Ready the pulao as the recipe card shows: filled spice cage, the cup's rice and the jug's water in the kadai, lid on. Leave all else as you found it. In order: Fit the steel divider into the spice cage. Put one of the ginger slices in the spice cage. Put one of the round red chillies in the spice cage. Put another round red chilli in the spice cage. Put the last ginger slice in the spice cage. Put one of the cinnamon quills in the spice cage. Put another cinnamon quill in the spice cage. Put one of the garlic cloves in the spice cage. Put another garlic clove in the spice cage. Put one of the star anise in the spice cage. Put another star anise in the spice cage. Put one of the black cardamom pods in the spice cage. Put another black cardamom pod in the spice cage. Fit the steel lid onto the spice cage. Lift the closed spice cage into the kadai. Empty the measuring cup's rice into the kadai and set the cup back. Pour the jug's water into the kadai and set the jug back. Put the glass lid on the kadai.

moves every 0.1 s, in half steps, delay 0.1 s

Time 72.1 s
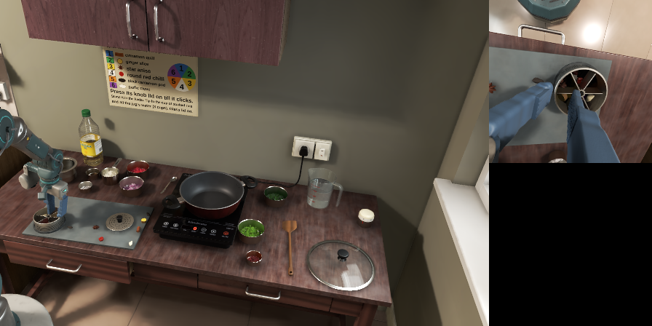C533 R332770560485599505406484531030e339640487

R556542498
R522548497
R501534497499500498500
R497512499
hold
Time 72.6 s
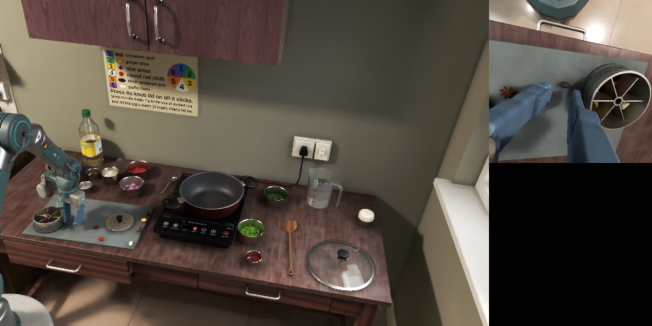C533 R343780560485599505406484530030e346645493

hold
R494506489500512500500
R488518483500524500500
R490526484500520500500
R494524491502510499500
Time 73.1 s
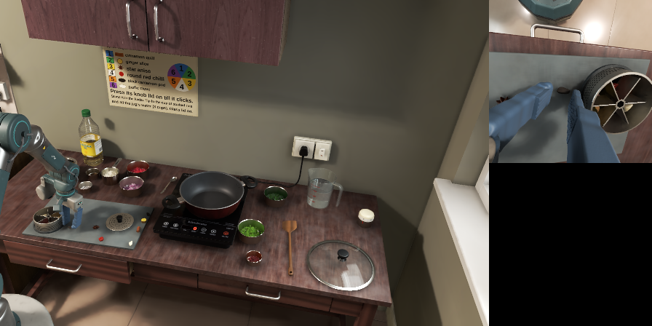C533 R341782558485599506410484540030e346645493

R498520496
R498512496
hold
hold
R499500498500500500493
hold
